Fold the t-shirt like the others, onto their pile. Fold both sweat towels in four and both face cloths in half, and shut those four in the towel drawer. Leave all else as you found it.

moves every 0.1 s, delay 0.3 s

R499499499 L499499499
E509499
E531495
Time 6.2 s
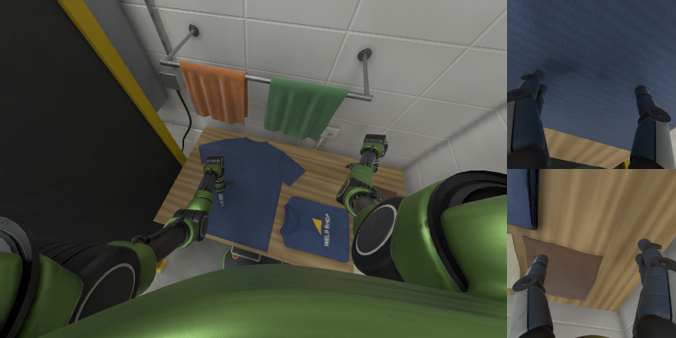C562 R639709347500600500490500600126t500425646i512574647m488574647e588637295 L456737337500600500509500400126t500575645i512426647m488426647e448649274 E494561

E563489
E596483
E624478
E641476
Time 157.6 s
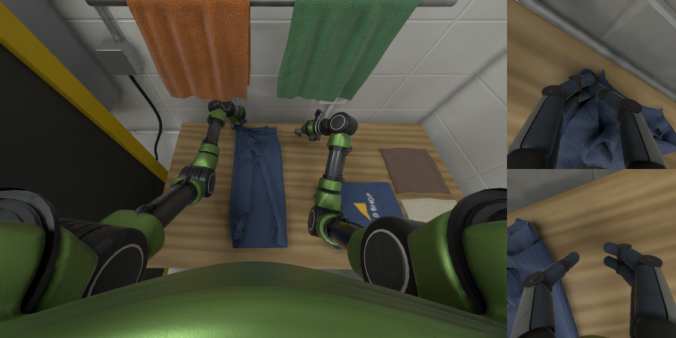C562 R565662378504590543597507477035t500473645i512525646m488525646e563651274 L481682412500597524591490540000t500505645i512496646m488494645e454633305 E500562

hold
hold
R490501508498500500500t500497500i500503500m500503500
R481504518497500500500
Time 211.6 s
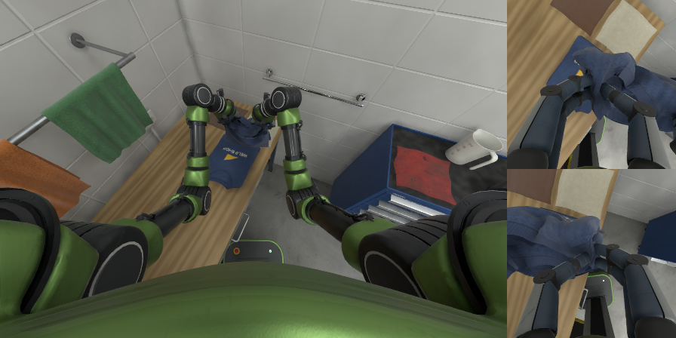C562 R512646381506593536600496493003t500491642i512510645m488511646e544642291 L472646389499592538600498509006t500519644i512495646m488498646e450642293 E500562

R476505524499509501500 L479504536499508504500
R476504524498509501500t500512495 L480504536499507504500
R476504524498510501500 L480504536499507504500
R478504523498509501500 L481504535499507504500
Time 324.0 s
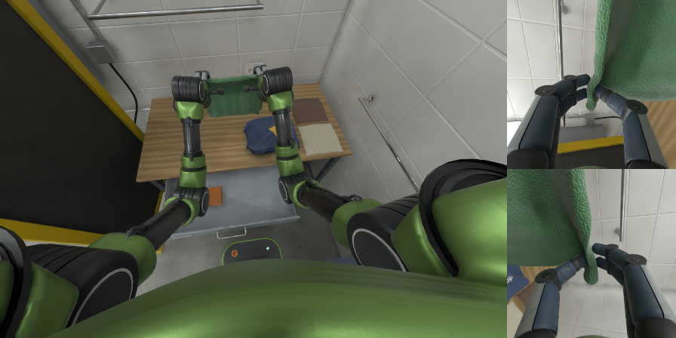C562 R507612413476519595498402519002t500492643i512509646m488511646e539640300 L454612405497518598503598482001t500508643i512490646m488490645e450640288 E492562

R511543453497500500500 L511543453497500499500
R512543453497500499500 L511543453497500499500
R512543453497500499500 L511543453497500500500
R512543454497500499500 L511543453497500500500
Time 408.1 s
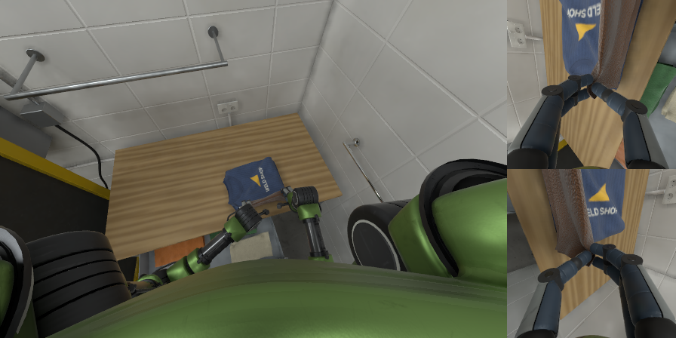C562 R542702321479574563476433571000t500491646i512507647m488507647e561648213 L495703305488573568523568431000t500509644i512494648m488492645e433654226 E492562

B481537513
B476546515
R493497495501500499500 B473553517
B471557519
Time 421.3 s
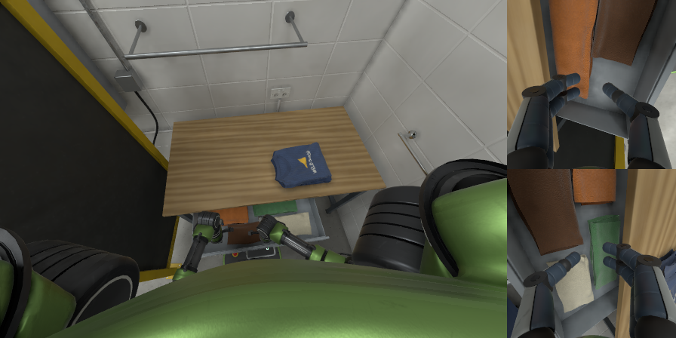C562 R514743290492585551489448585032t500475645i512524646m488524646e581651233 L456741282500595530512530405032t500525645i512476646m488476646e438651205 E492562

R499490490 L479482483
R499494494506500501500
hold
hold
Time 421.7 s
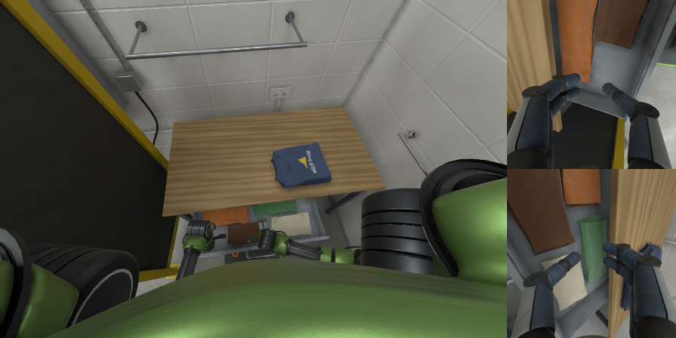C562 R513736286492574567490432573032t500475645i512524646m488524646e592648242 L447732275496593536512536408032t500525645i512476646m488476646e442644191 E492562

R500500500
hold
hold
hold
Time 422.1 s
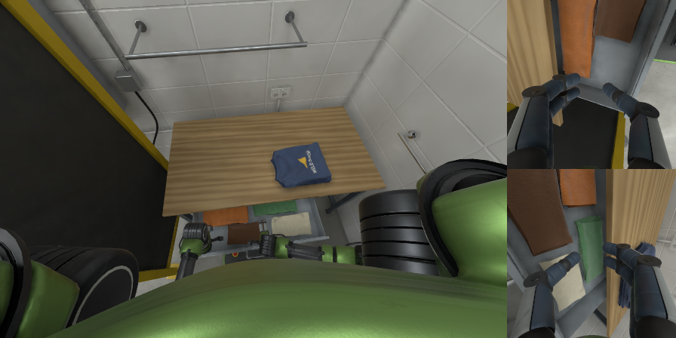C562 R513736285491572568490431572032t500475645i512524646m488524646e593647244 L446731274495593537512537408032t500525645i512476646m488476646e443643189 E492562

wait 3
B497500500
R500500500 B487500500
B473500499
B459500499
B449500499
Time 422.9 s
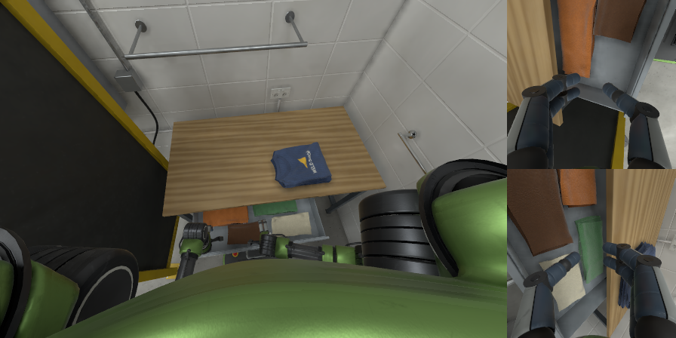C562 R513736285491572568490431572032t500475645i512524646m488524646e593647243 L446731274495593536512537408032t500525645i512476646m488476646e443643189 E492562

B444500499
B443500499
B447500499
R499501504 B454500499
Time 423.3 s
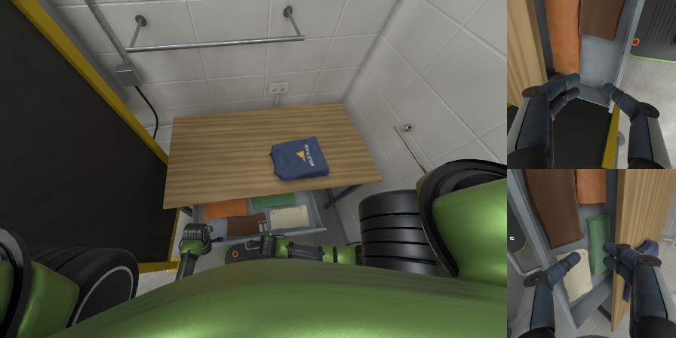C562 R514736284491572568490431572032t500475645i512524646m488524646e594647240 L446731273495593536512537408032t500525645i512476646m488476646e443643184 E492562

B465500499
B479500500
hold
hold
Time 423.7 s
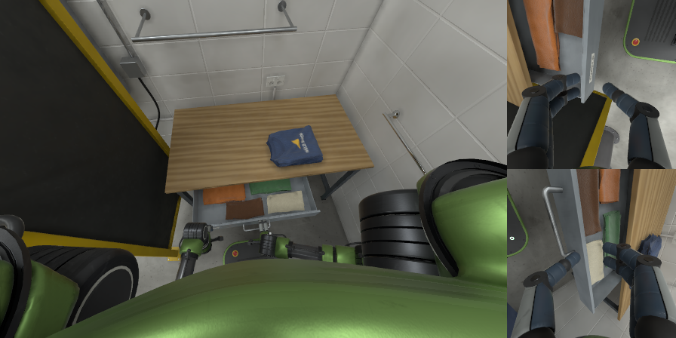C562 R513736286491572569490431571032t500475645i512524646m488524646e593648244 L445731275495593537512537408032t500525645i512476646m488476646e443644190 E492562

hold
hold
hold
hold
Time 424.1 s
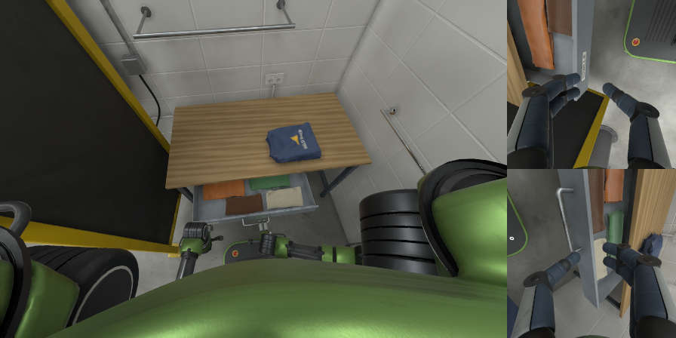C562 R513736286491572568490431572032t500475645i512524646m488524646e593648244 L445731275495593537512537408032t500525645i512476646m488476646e443644190 E492562

hold
hold
hold
hold
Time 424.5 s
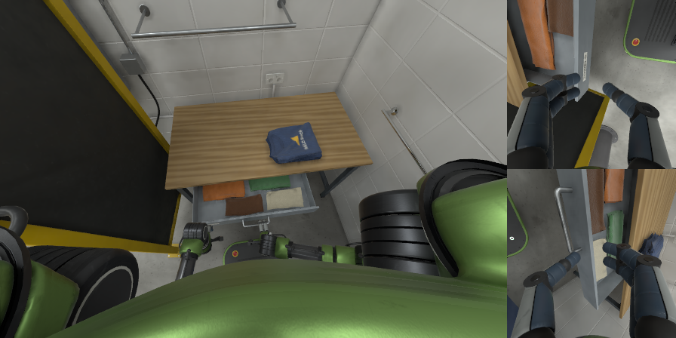C562 R513736285491572568490431572032t500475645i512524646m488524646e593647244 L446731274495593537512537408032t500525645i512476646m488476646e443643189 E492562

R500501501 L500501501
R500506500e500507500 L500506500e500507500
R500515499e500516500 L500515499e500516500
R500525499e500524500 L500525499e500524500
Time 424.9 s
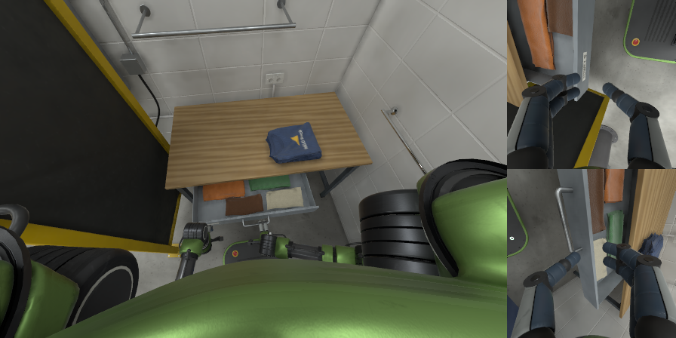C562 R513736285491572568490431572032t500475645i512524646m488524646e593647243 L446731274495593536512537408032t500525645i512476646m488476646e443643189 E492562

R500530500e499528500 L500530500e500528500
R500530500e499529500 L500531500e500529500
R500526500e501528500 L500525500e500528499
L500516500
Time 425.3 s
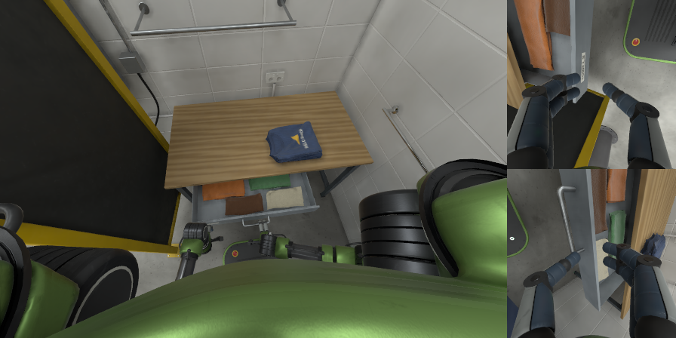C562 R513736285491572568490431572032t500475645i512524646m488524646e593648244 L446731274495593537512537408032t500525645i512476646m488476646e443643189 E492562

R500508500
hold
hold
hold
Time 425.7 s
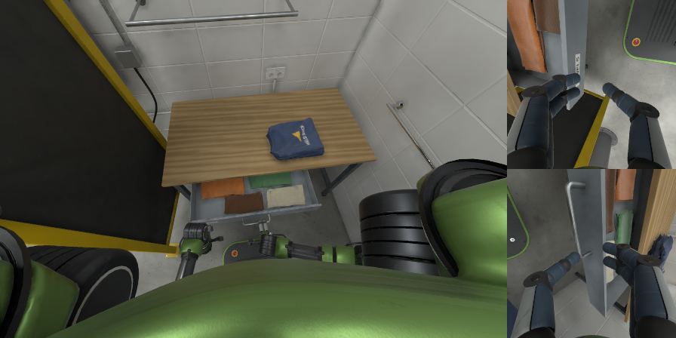C562 R513736285491572568490431572032t500475645i512524646m488524646e593648243 L446730274495593537512537408032t500525645i512476646m488476646e443643189 E492562

hold
R498508499502500500500
R496515497504500501500
R494522497506500501500
R494523497507500501500
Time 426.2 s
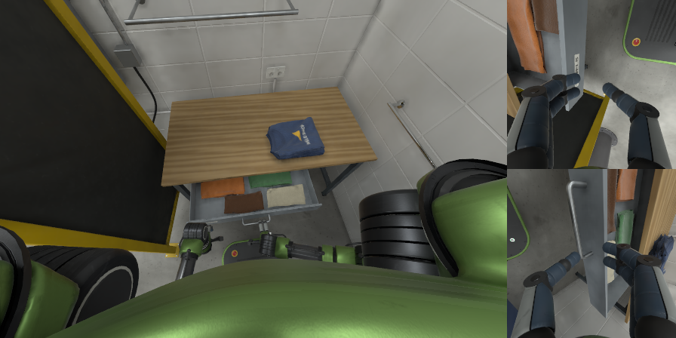C562 R513736285491572568490431572032t500475645i512524646m488524646e593647243 L446731274495593537512537408032t500525645i512476646m488476646e443643189 E492562

R493524498507499501500
R494524499507499501500
R494523502506500502500
R495523505505500501500
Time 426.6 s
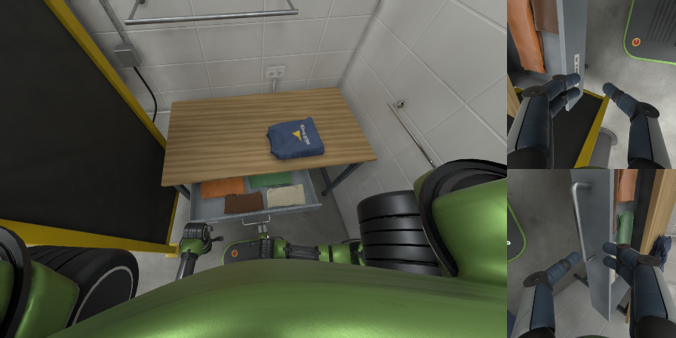C562 R512741285491569572491427568032t500475645i512524646m488524646e590649247 L446731274495593537512537408032t500525645i512476646m488476646e443643189 E492562

R494522508504500501500
R495521511504500501500
R495520514
R497518515
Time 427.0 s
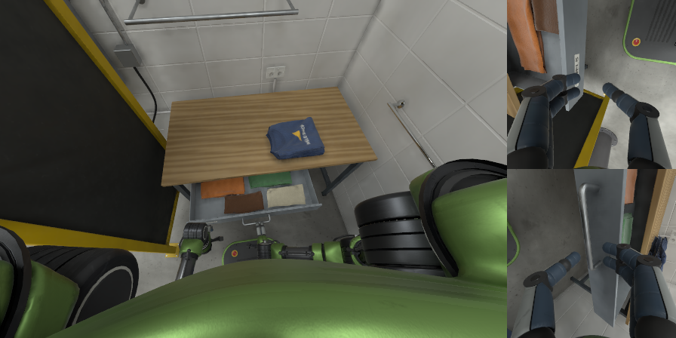C562 R510749285490562577492422562032t500475645i512524646m488524646e584651250 L446731274495593536512537408032t500525645i512476646m488476646e443643189 E492562

R497516518
R498514518
R498510514
R499505508
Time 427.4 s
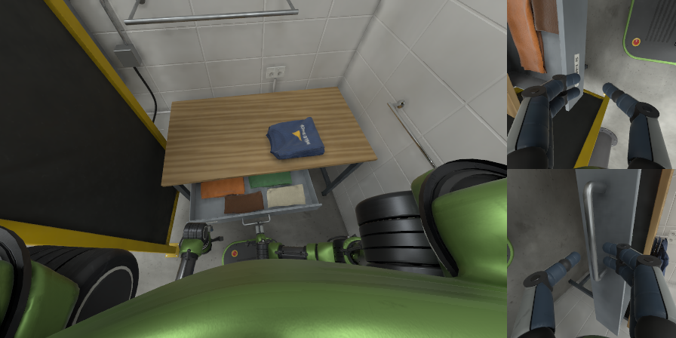C562 R508756290489560579492420560032t500475645i512524646m488524646e578653249 L446731274495593536512537408032t500525645i512476646m488476646e443643189 E492562

hold
hold
hold
R500500500
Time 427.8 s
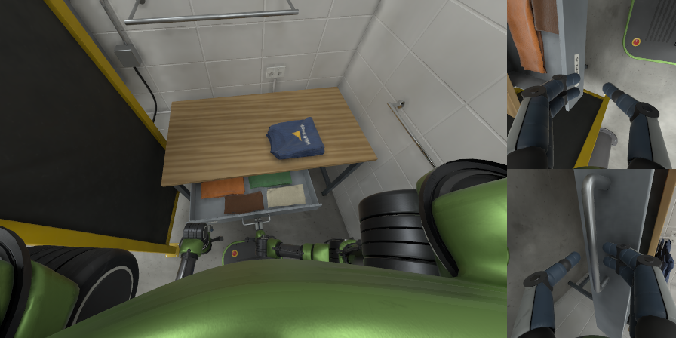C562 R508759294489560579492420560032t500475645i512524646m488524646e576654247 L446731274495593537512537408032t500525645i512476646m488476646e443643189 E492562

hold
hold
R499500499
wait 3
Rt500503500i500497500m500497500
Rt500504500i500496500m500496500
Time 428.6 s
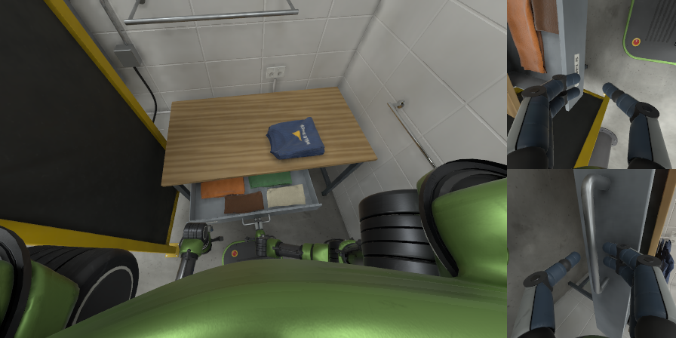C562 R508759294489560579492420560032t500475645i512524646m488524646e575654247 L446731274495593537512537408032t500525645i512476646m488476646e443643189 E492562

Rt500504500
Rt500504500i500496500m500496500
Rt500504500i500496500m500496500
Rt500504500m500496500
Rt500504500i500496500m500496500
Rt500504500i500496500m500496500
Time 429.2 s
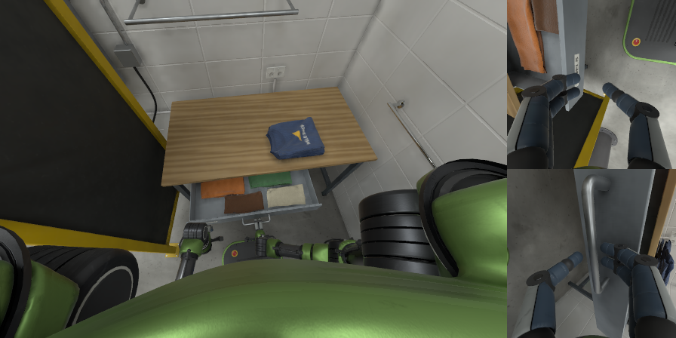C562 R508759294489560579492420560023t500480645i512520646m488520646e575654247 L446731274495593537512537408032t500525645i512476646m488476646e443643189 E492562

Rt500504500m500496500
Rt500504500i500496500m500496500
Rt500504500i500501500m500501500
Rt500504500i500501500
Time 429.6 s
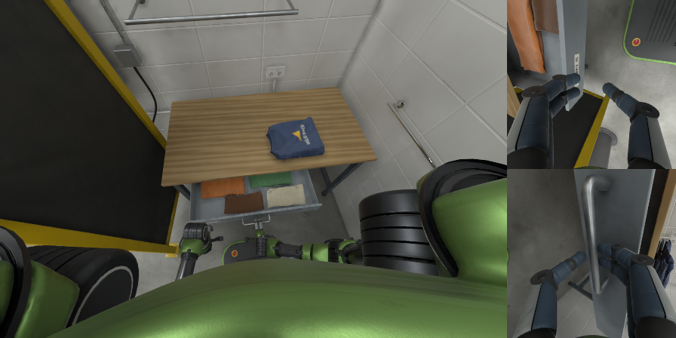C562 R508759294489560579492420560014t500485645i512516646m488516646e575654247 L446731274495593537512537408032t500525645i512476646m488476646e443643189 E492562

Rt500504500
R500500500t500504500
Rt500504500
Rt500502499i500498499m500498499
Rt500509495i500492497m500492497
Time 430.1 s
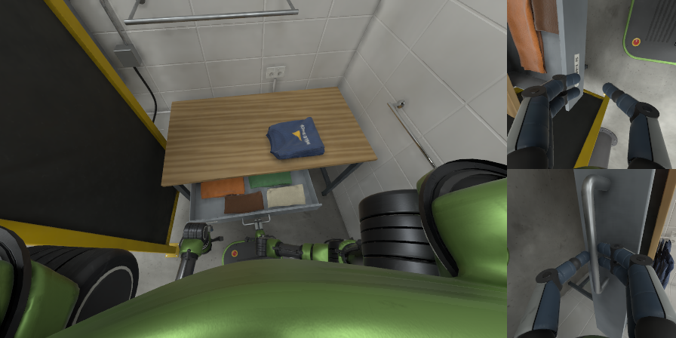C562 R508759294489560579492420560008t500491645i512516646m488517646e575654247 L446731274495593537512537408032t500525645i512476646m488476646e443643189 E492562

Rt500515491i500487495m500487495
Rt500517491i500486495m500486495
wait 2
Ri500489496m500489496
hold
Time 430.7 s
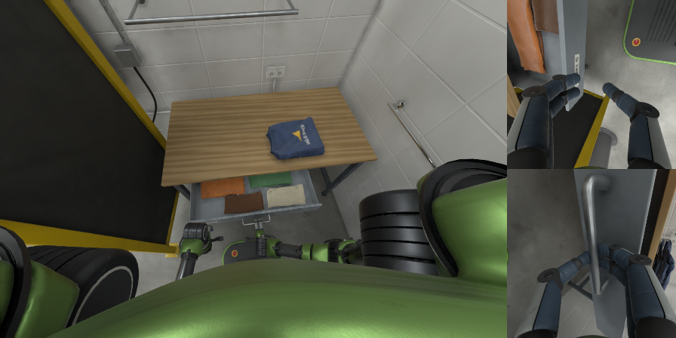C562 R508759294489560579492420560003t500493644i512513645m488513645e575654247 L446731274495593536512537408032t500525645i512476646m488476646e443643189 E492562

Rt500515492
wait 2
R500498499
R500498501
R499498503
R499498506
R498498509t500516492i500489496m500489496
R498497512
R497497515t500516492
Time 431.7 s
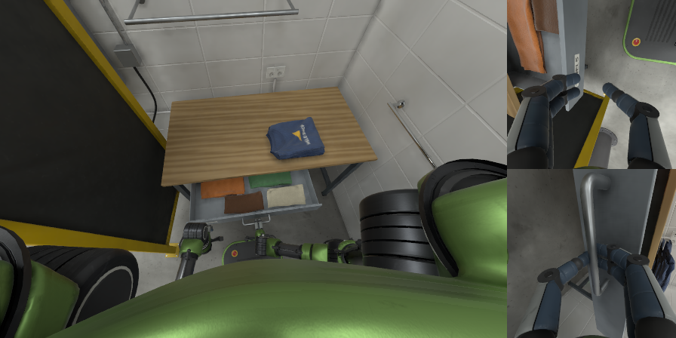C562 R508759295489560579492420560000t500494644i512510645m488510645e575654247 L446731274495593536512537408032t500525645i512476646m488476646e443643189 E492562

R497497519
R496497521i500496498m500496498
R500500500t500516492
hold
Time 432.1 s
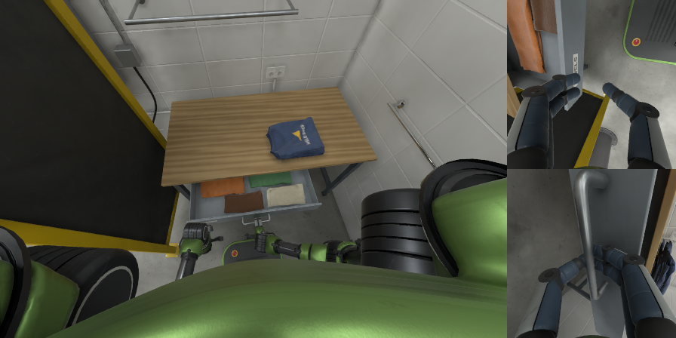C562 R507759299489560579492420560000t500495643i512503643m488503643e572654246 L446731274495593537512537408032t500525645i512476646m488476646e443643189 E492562

Rt500516492
Ri500495498m500495498
Ri500494498
Rt500515492m500494498
